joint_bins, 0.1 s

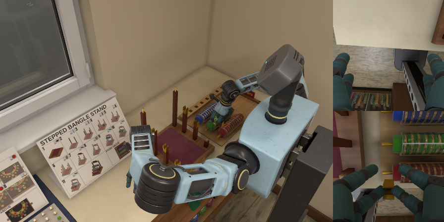R joints 59 74 -80 133 -119 77 -26, 377 -253 141, 17 -1 -98, -6 -100 0, 30, tips 19 -23 131, 19 23 131, -19 12 128, -19 -12 128. L joints -17 121 11 129 -71 66 -48, 368 300 256, 0 0 -100, 0 -100 0, 112, tips 19 66 131, 19 -66 131, -19 -66 131, -19 66 131. Torso joints 814. Base. Camera -126 751 1174, 48 -57 -66, -76 -65 0

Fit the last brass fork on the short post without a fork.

132 113 123 125 125 133 138 68 128 128 128 128 128 128 128 128 128 128 128 128 128 128 128 128 128 128 128 255 128 128 128 128 128 128 128 128 128 128 128 128 128 128 128 128
